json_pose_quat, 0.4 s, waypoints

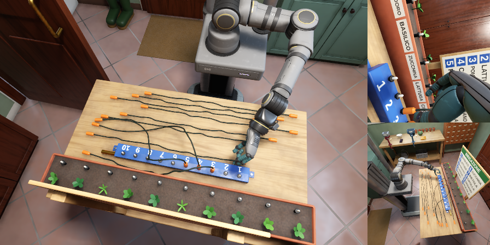R 548 113 116, 26 -54 -80, 96 7 27, 22, tips 12 16 104, 13 63 105, 6 37 62. Base. Camera 795 17 892, -40 -12 -91, -20 98 -4
{"arm": {"position": [0.548, 0.113, 0.116], "rotation": [0.300, 0.675, 0.666, -0.103], "gripper": 0.022, "thumb": [0.012, 0.016, 0.104], "index": [0.013, 0.063, 0.105], "middle": [0.006, 0.037, 0.062]}, "base": [0.000, 0.000, 0.000]}

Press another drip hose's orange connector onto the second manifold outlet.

{"arm": {"position": [0.533, 0.120, 0.119], "rotation": [0.199, 0.759, 0.620, -0.007]}}
